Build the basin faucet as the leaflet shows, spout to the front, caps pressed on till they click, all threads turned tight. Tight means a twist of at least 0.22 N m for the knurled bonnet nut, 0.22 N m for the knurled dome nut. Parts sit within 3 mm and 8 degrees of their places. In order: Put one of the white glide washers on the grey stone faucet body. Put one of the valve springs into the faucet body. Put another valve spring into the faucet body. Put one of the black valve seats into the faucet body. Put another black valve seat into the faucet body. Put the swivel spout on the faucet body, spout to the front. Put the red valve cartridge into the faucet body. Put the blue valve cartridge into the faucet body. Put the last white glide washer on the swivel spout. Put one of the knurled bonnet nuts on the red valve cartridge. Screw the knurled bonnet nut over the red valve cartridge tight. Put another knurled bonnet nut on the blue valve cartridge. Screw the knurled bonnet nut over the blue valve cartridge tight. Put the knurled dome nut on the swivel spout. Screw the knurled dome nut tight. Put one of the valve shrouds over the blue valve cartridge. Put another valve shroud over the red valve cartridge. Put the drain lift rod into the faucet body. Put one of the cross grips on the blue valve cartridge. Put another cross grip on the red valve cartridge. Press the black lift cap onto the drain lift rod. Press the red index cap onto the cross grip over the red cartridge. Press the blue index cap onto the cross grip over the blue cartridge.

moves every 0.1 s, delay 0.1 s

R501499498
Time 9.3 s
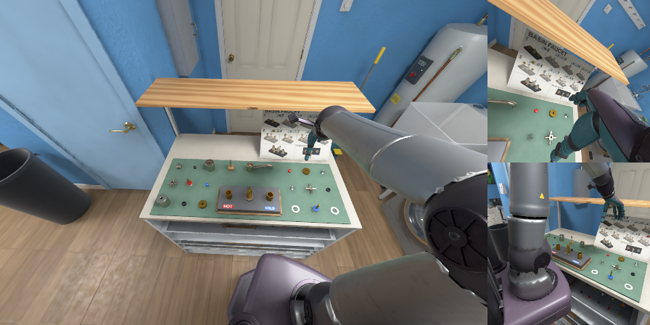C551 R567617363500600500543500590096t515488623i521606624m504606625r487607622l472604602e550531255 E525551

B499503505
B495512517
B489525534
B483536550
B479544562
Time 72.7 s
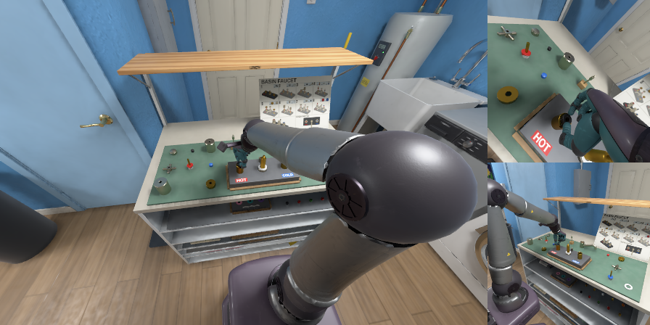C546 R498625367502600494461507592007t518530607i518562608m507544564r490543557l479541552e535532270 E493546

hold
R501500499
hold
hold
Rt499501499i500497498
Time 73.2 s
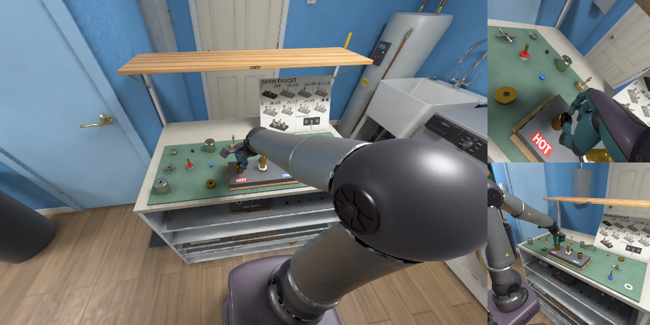C546 R498626366500600500461500592007t518530607i518562608m507544564r490543557l479541552e535532268 E493546

Rt501500500i500499500
Rt500498500i500502500
Rt500495500i500505500
Ri499506500m500500501r500500501l500500501
Rt499498500m500499505r500500502l500499504
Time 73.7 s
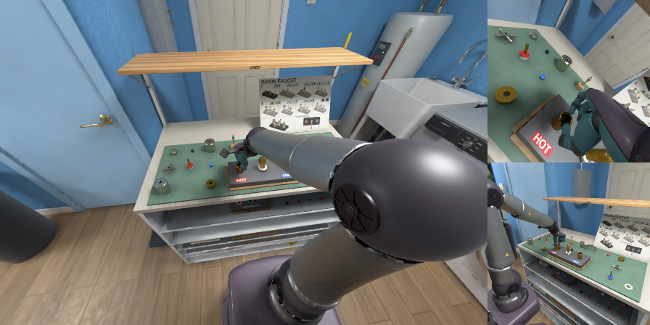C546 R498626366500600500461500592012t518527607i518565608m507545564r490543557l479541552e535532268 E493546

Rm500500506r500497504l500499503
Rm500500506r500498504l500500503
Ri500500499m500500505r500500502l500500503
Rm500499504r500500502l500500502
Rr500499503l500500502
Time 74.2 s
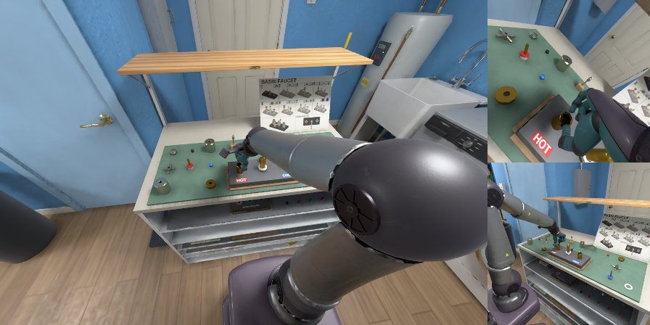C546 R498626366500600500461500592014t517526607i517568608m507544572r490541562l478540557e535532268 E493546

Rr500499503
R501496499
R501490499r500500502l501499501
R501485499r500500501
R501483499
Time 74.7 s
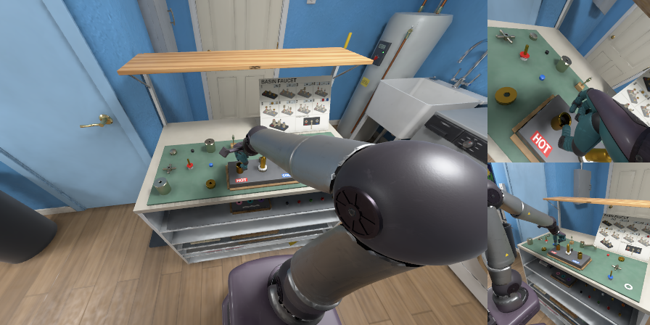C546 R498624366500600500461500592014t517526607i517568608m507543574r490540566l479540559e535532267 E493546

R501485500
hold
hold
hold
hold
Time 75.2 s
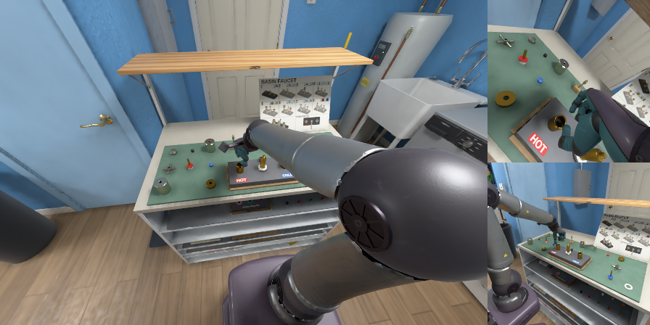C546 R498620366500600500461500592014t517526607i517568608m507543574r490540566l479539559e535532265 E493546

Rt500499501i500501502m499500501
Rt501494509i500509511m499501512
Rt500481516i500523517m498515535
Rt499470515i504531513m499537546
Rt500470507i506523505m501557536
Rt499482501m502547516
Rt498491498i503506499m502528502
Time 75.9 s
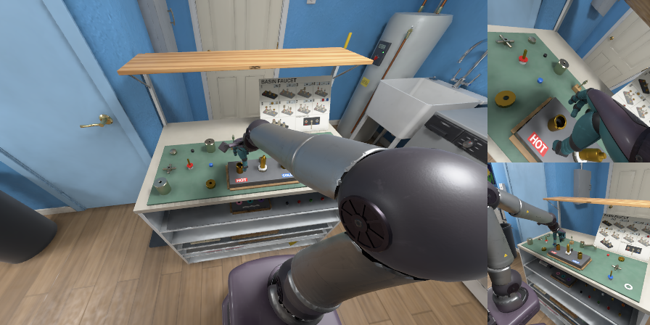C546 R498620366500600500461500592077t517496625i520600625m505578623r490540566l479539559e535532265 E493546

Rt498497499i502504499
Rm500504499
hold
Rt499510502i500494501m500494500
R501495502500498500500t500517501i500489500m500488500
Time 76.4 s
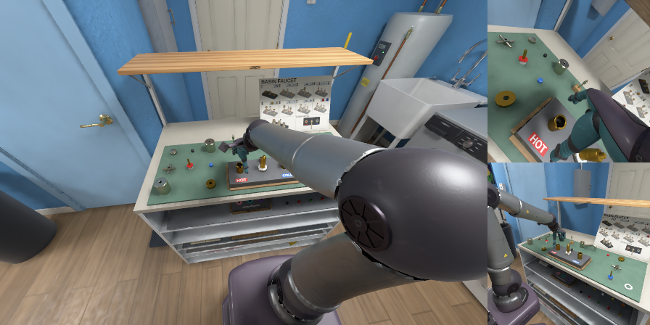C546 R498620366500600500461500592096t515488623i524604625m507606625r490540566l479539559e535532265 E493546

R503491506500495500500t500515501m500488500
R506488513500490500500t500511499i500495498m500488500
R508488520500485500500t500505500i500491499m500488500
R510489527500481500500t500507500i500489500m500489500
R512491531500478501500t500507500i500497500m500499500
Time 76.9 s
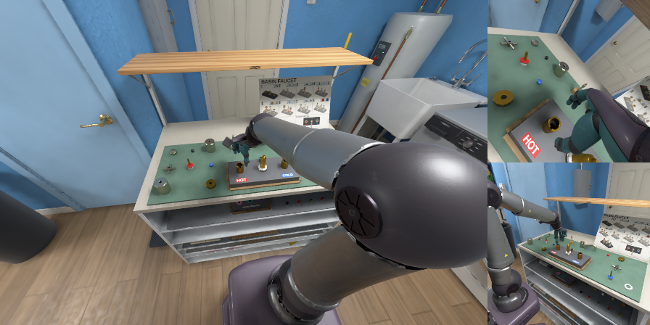C546 R499617370500600500453500588067t515507624i523590625m506588625r490540566l479539559e535532268 E493546

R513493533500476501500t500504500i500496500m500497500
R513495534501475501500t500502500
R513496534501474500500i500497500
R513497534501474500500t500504500i500499500r500501499
R513499533500474500500t499500500r500501500
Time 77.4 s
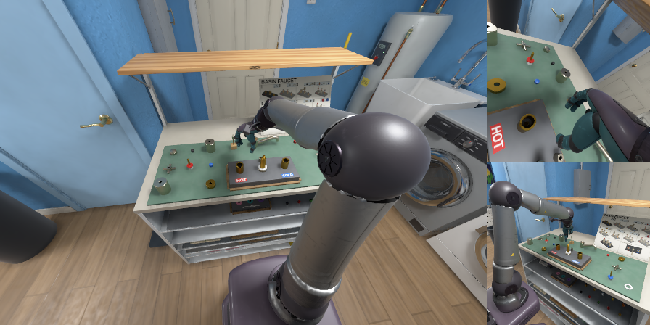C546 R504614383500600500426500568054t515513624i523581625m506582625r490540566l479539559e537534284 E493546

R513501533500475501500t500499500
R513502533500475501500t500498500
R513503534500475501500
R512505534500475500500
R513506534500475500500
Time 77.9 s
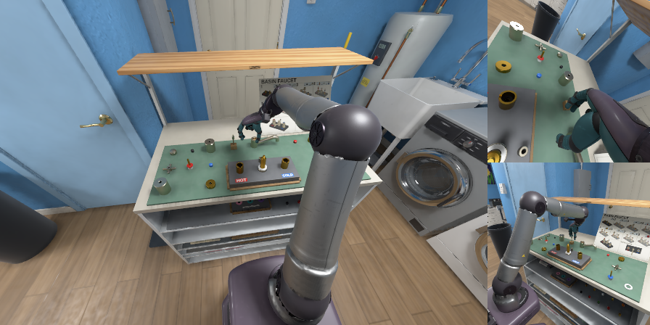C546 R509614397500600500407500537053t515513624i523581625m506582625r490541566l479539559e543543305 E493546

R512508534500475500500
R512510533500475500500
R511513530500477500500
R510515526500480500500
R508516519501485500500
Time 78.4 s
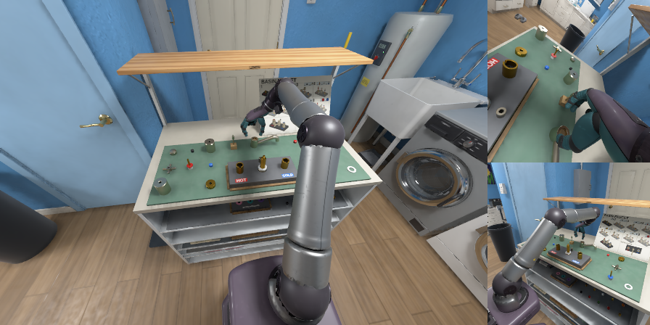C546 R514618411500600500400500502053t515513624i523581625m506582625r490541566l479539559e546561327 E493546

R505516512501490500500
R503511506
R502505502500498500500
R501501500
hold
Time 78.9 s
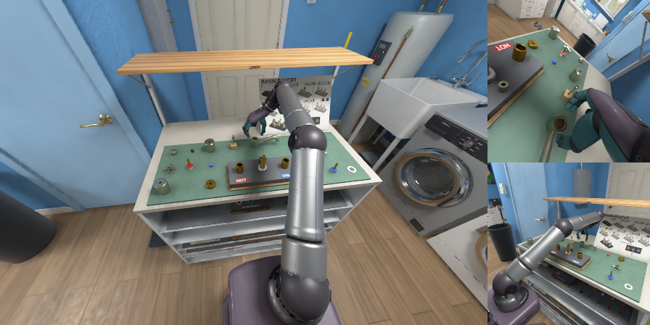C546 R516623417500600500401500487053t515513624i523581625m506582625r490541566l479539559e545573336 E493546

hold
R500505498
R500511498
R501515498
R501516499
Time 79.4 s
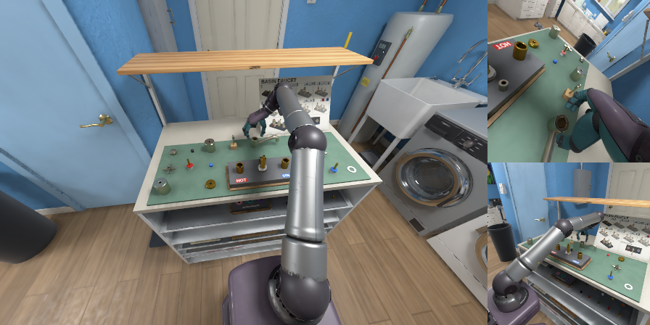C546 R516626417500600500401500487053t515513624i523581625m506582625r490541566l479539559e546573336 E493546

R501514499
R500511499
R500507499
hold
hold
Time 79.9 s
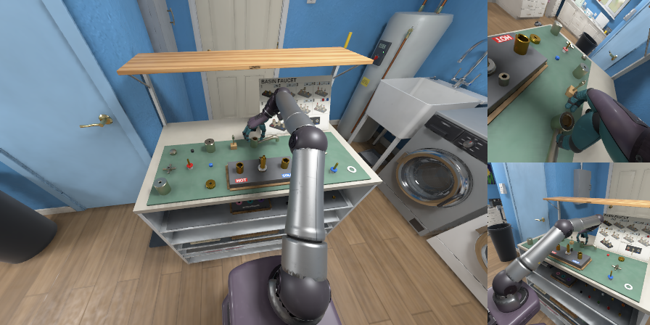C546 R516631417500600500401500487053t515513624i523581625m506582625r490541566l479539559e546574336 E493546

Rt500506500i500494500m500494500
Rt500512500i500488500m500488500
Rt500512500i500488500m500488500
Rt500503500i500497500m500496500
Rt501509498i500496499m500496498r500500499l500500499
Rt502526492i499488497m499489496r500500497l500500498
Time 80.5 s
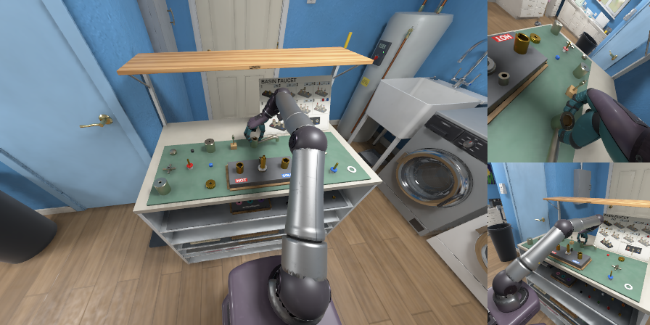C546 R516631417500600500401500487034t515522625i524571625m506571625r490541566l479539559e546574336 E493546

Rt504541483i498480494m499481492l500500497
Rt504541482i497480493m499481492r500500497
R500497499t504536486i497481494m500481493r500500497l501501498
R500493499t503528490i498485496m500485495l501501498
R500487499t502526491m500486495r500500497l501501498
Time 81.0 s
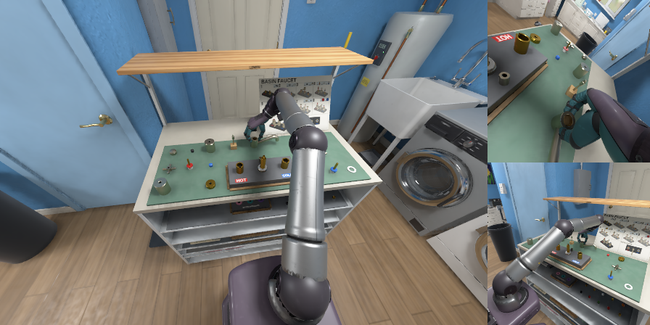C546 R516631417500600500401500487029t515525624i523569625m506570625r490541561l479540556e546574336 E493546

R500481499t502524492i499487497m499487496l500500498
R500477499t502522494i499489498m499489497r500500497l500500498
R500476498t502523493i498489497m499488496l500500498
R500475498t502524493i498488497r499501498l500501498
R500472497500501500500t502525492
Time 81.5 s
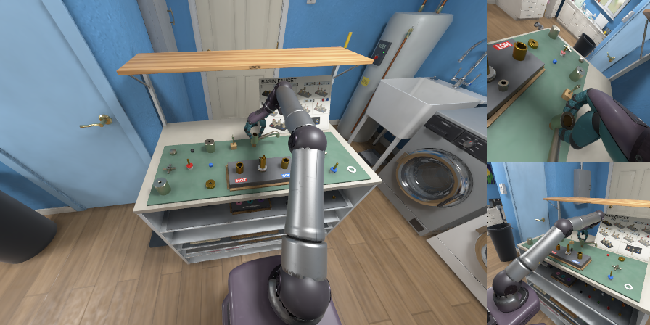C546 R516624417500600500401500487030t515524624i524569625m506569625r491541558l479540552e546573336 E493546

R501469495500503500500
R501467490500509500500r500501499l500501499
R503467482500515499500
R504470476500520499500
R504474473500522499500
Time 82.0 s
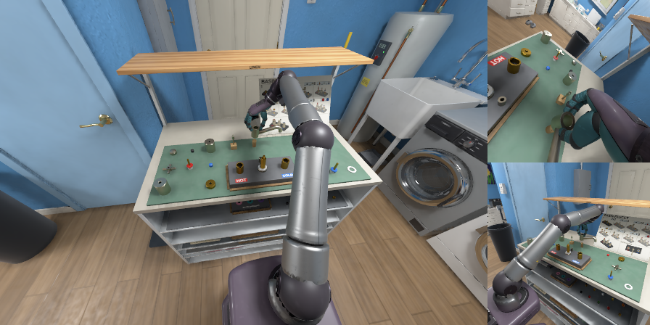C546 R516611413500600500400500498030t515524624i523569625m505569625r490542556l478542551e546567332 E493546

R504479472500523499500
R504483472500524499500
R504485472500524499500
R504487471500524499500
R504488471500524499500
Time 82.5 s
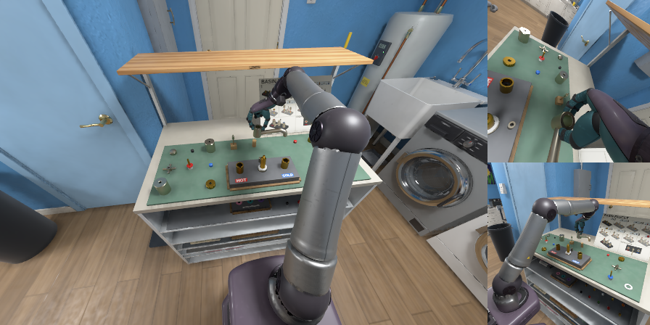C546 R518604403501600500405501531030t515524624i523569625m505569625r490542556l478542551e547548312 E493546

R504490471500524499500
R504491472500524500500
R504492472500524500500
R504493472500524499500
R504494472499524499500
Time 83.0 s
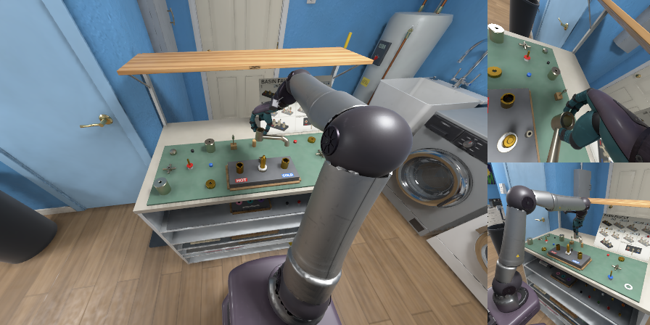C546 R519600392501600499421501561030t515524624i523569625m505569625r490542556l478542551e542537292 E493546

R504496472499524499500
R504497472499524499500
R504498472500524499500
R504498472500524499500
R504500472500524500500
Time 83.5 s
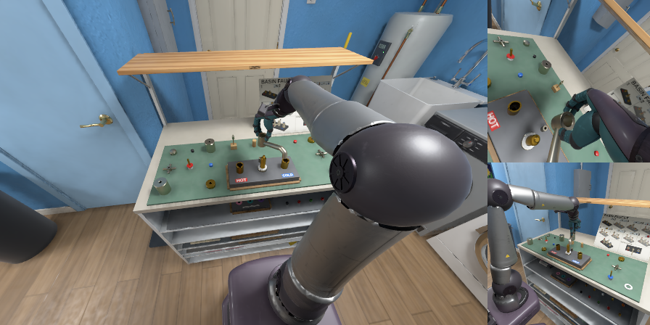C546 R521599380501600498447502585030t515524624i523569625m505569625r490542556l478542551e537532275 E493546

R504501473499524500500
R504504475499522500500
R503505478499518499500t501525492m501488496r500501499
R503509484499513499500
R502511490
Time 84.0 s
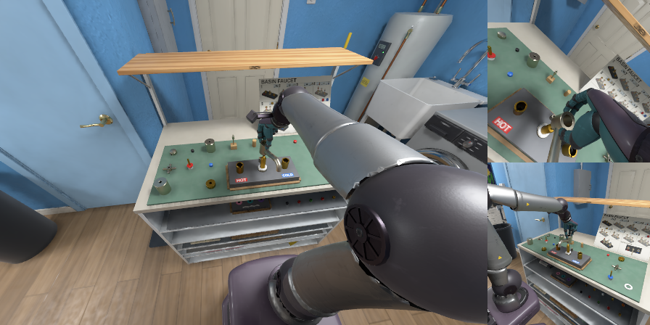C546 R522601371501600497475503597030t515524624i524569625m506569625r490542556l478542551e535532260 E493546

R501509495
hold
hold
hold
R500502500499503500500t502524493m499489496
R500504501498504500500
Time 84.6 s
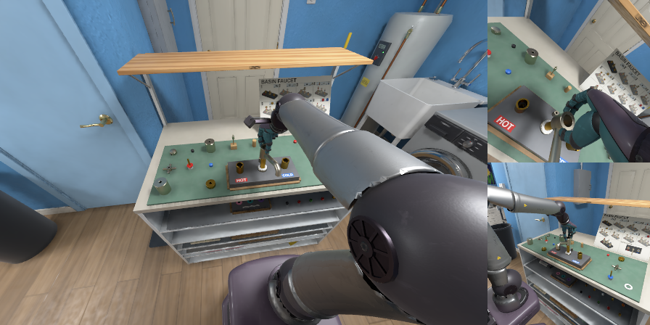C546 R522604369501600497479503598030t514524624i524568625m507570625r490543555l478542551e535532258 E493546

R500505501498504500500
R500505500498502500500
R501505499
R501505499
hold
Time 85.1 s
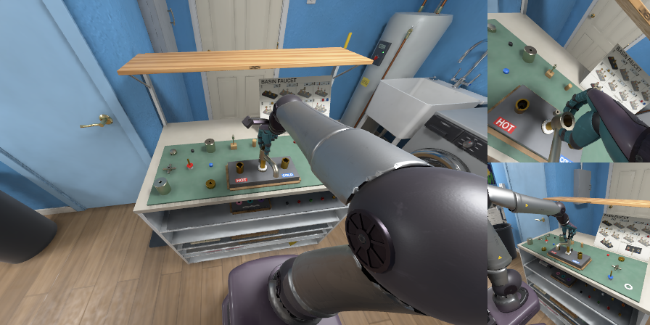C546 R522606369501600494483506598030t514524624i524568625m506570625r490543555l478542551e535532260 E493546

hold
hold
hold
R501505499
R501512499
R501520499t503524493
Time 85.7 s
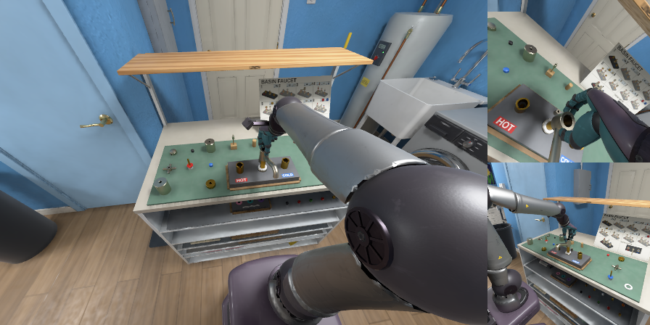C546 R522607369501600494483506598030t514524624i524568625m506570625r490543555l478542551e535532260 E493546

R500523499
R500523499
R500522499
R501517499
R501511499
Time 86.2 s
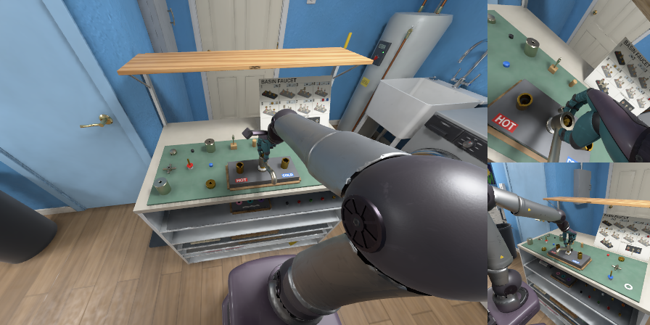C546 R522616369501600494483506598030t515524624i524568625m506570625r490543555l478542551e535532263 E493546

R501505499
R501502499
hold
hold
hold
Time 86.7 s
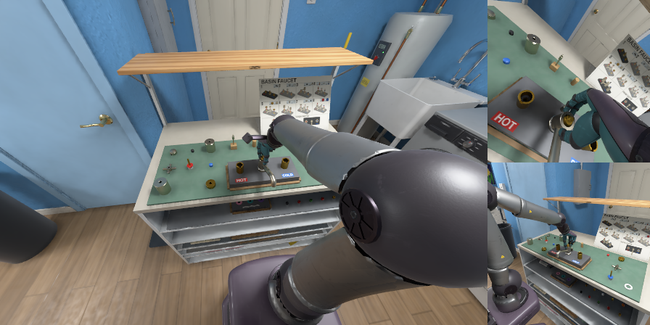C546 R522619369501600494483506598030t515524624i524568625m506570625r490543555l478542551e535532264 E493546

Rt502513497i499494498m500494498
Rt499500500i500499500m500499500
Rt500498500i500502500m500502500
Rt500497500i500504500m500504500
R501500499t500491500i500511500m500511500r500499502l500499501
Rt500490500i500510500r500498506l501497503
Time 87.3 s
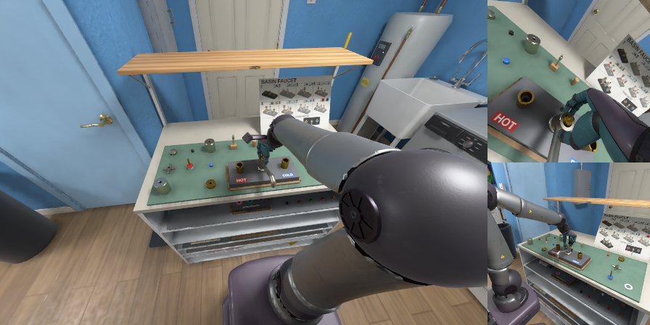C546 R522619369501600494483506598035t515521624i524571625m506572625r490543555l478542551e535532264 E493546

Rt500494500m500506500r500499504l500499504
Ri500502500m500501500r500499503l500499503
Rr500499505l500499505
hold
Rr500500504l501500504
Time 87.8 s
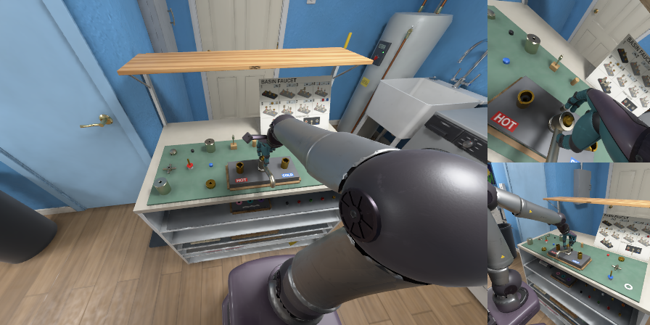C546 R522619369501600494483506598052t515513624i524580625m506581625r490540562l478539556e535532264 E493546

hold
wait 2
R500497499
R500493499
R501486499
R501480499
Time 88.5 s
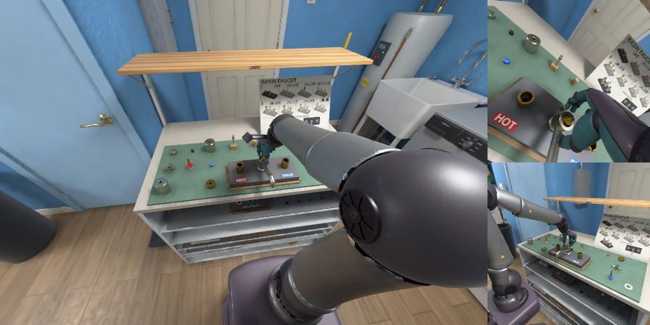C546 R522619369501600494483506598052t515513624i524581625m506581625r490540566l479539560e535532264 E493546

R501477500
R501479500
R501485500
hold
R500496499
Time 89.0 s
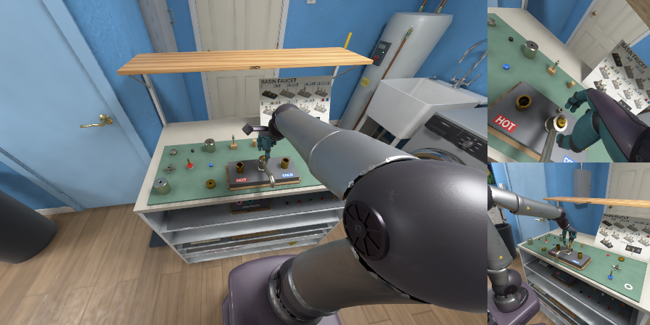C546 R522611369501600494483506598052t515513624i524580625m506581625r490540566l479539560e535532261 E493546

hold
R500499499
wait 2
Rt500498501i499504501m500495498
Rt500490501i497512501m499482489
Rt500482500i494519500m499469471
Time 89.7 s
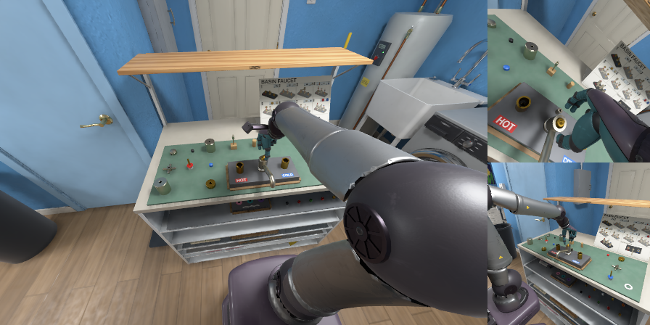C546 R522610369501600494483506598053t515512625i524582626m506579625r490540566l479539560e535532261 E493546

Rt500479498i494519498m500470458
Rt500484497i494512497m501485465
Ri497505498m501495480
Rm500499492
hold
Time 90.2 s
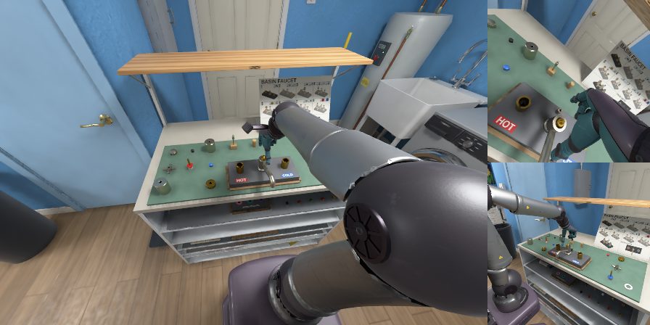C546 R522610369501600494483506598070t515488623i515604624m506545578r490540566l479539560e535532261 E493546

hold
R496496500t501504502i500498501
R490491501501499501500t501516501i500488501
R477488502501497502500t500517499
R465487503501496502500t500513496i500489496
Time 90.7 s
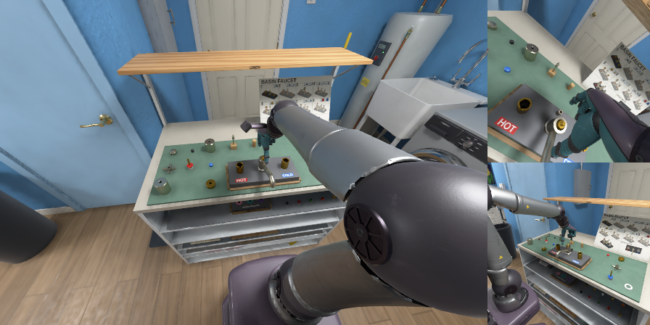C546 R520609369500600494483506598056t516498624i515595626m506544575r490540566l479539560e535532261 E493546

R450489505500495502500t500509491i500490488
R441492506500494503500t501511485i501488483
R435495507501493503500t501511487i501490487
R433498507501492503500t499508497i500495499m500500499l500500499
R432502507501492503500t500502497i500498498m500500499l500499500
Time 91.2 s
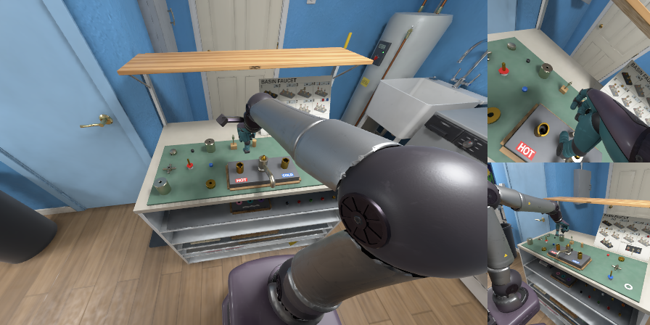C546 R498605372497600495475504597028t516517608i516576609m506544574r490540566l479539560e535532266 E493546

R432505507500492504500t500506497i501493496m500500499r500500499l500500499
R432508507501493504500t501516493i503484491m500500497r500500497l500500498
R432510506501493504500t500499499i500502500m500500501r500500501l500500501
R433514506501493504500l500500501
R434517506500493504500m500500502
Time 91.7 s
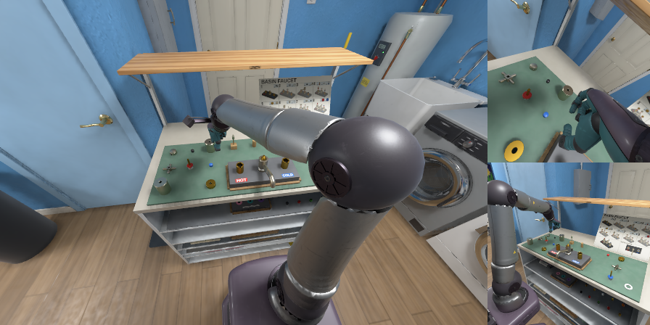C546 R470608375494600495464502593016t516525605i517569606m506543573r490540565l479539559e533533279 E493546

R437522506500493503500
R440526506501493503500
R449530505501494503500
R459531504501495503500
R473527502
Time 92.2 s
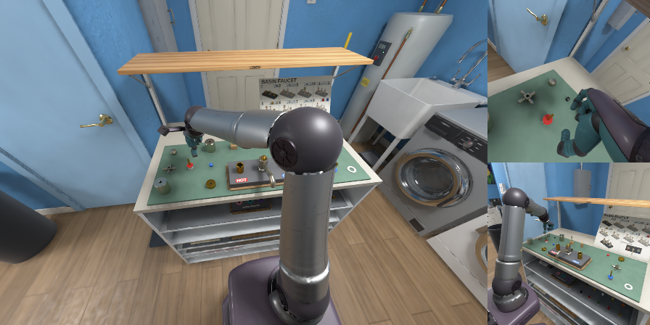C546 R445618378490599494455501589026t516519606i517575608m506544574r490540566l479539559e523539295 E493546

R485521501
R494513499
hold
R501502499
hold
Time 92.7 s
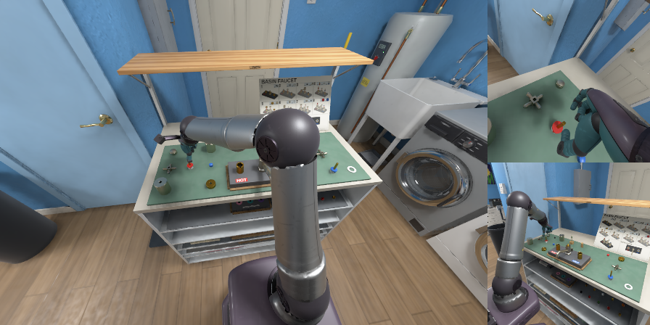C546 R439626379489599495454500589026t516519606i517575608m506544574r490540566l479539559e519542300 E493546

hold
hold
R502505499
R503512498
R503523498
R503529498
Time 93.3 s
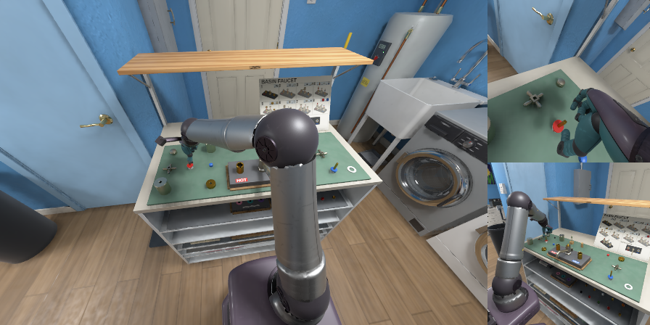C546 R439628379489599495454500589026t516519606i517575608m506544574r490540566l479539559e518542300 E493546

R502530499
R501527499
R501520499
R501514499
hold
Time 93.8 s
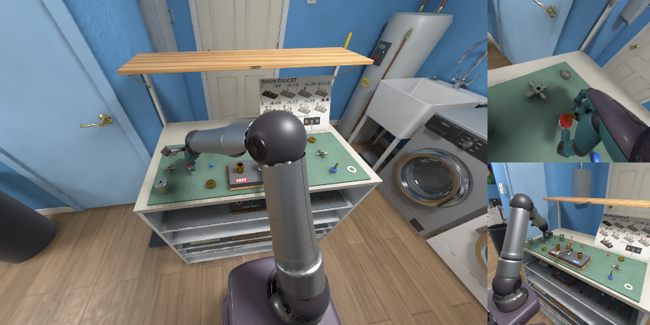C546 R440639378489599495454500589026t516519606i517575608m506544574r490540566l479539559e515544303 E493546

hold
hold
hold
Rt500505500i500495500
hold
Rt501504500i501495500
